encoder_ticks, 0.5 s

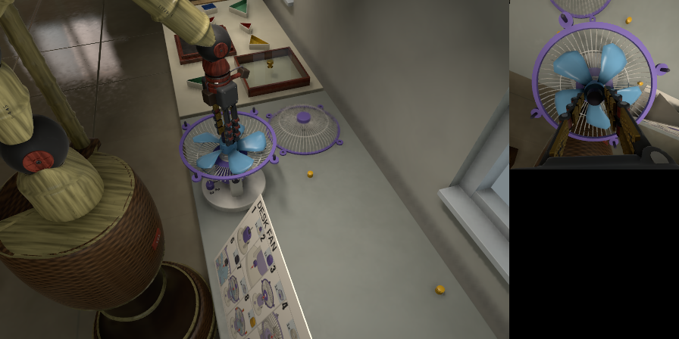R joints -36 -2 34 109 0 39 169, 389 256 1015, 0 -1 -100, 73 -68 0, 44. Torso joints 269. Base. Camera 569 -473 1684, -9 66 -75, 100 9 -5
1643,2025,2438,3288,2045,2490,3966,44,269,0,0,2048

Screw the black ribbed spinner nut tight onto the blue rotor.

1643,2025,2438,3289,2047,2488,3517,44,269,0,0,2048
